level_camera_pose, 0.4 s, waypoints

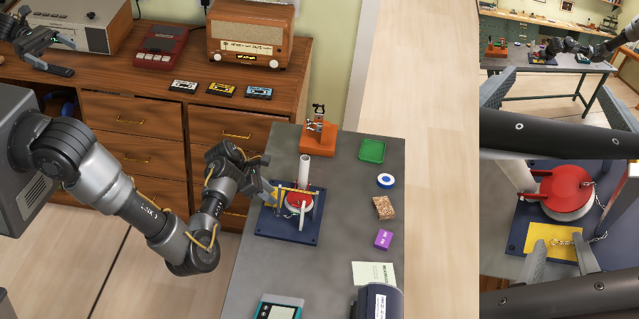R 93 1202 1156, 64 76 7, 11 0 -99, 36. L -509 916 1428, 85 12 -52, -53 0 -85, 110. Camera 1235, 0 68 73, 100 0 0
R523800539564576507511500401036 L373729607585512448447500415110

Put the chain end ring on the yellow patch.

R519783539571570507511500401036
